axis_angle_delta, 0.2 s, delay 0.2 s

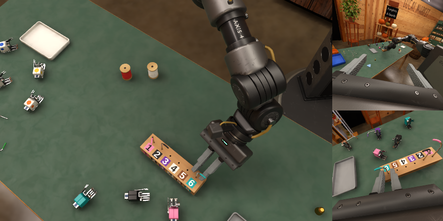R 408 -690 56, 42 -62 -67, -83 -56 0, 16. L 463 64 400, -7 -98 -19, -100 7 4, 110. Camera 620 -759 820, -45 0 -89, 8 100 -4

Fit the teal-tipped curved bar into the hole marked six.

right position: -2.5 3.6 6.1
left position: 0.0 0.0 0.0
